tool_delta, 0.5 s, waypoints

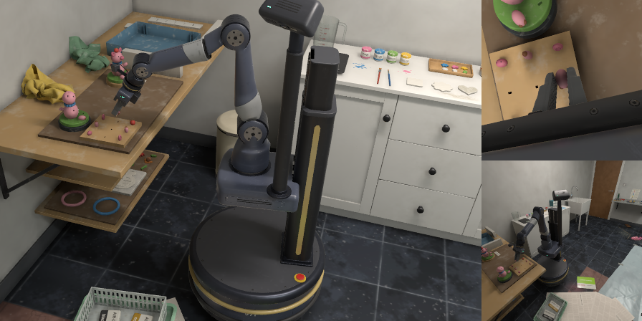R -400 1019 1741, -49 87 11, 21 0 98, 18. Base. Camera 1095, 3 57 82, 100 -5 0

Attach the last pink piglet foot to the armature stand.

R579505518517500471497 B500500500
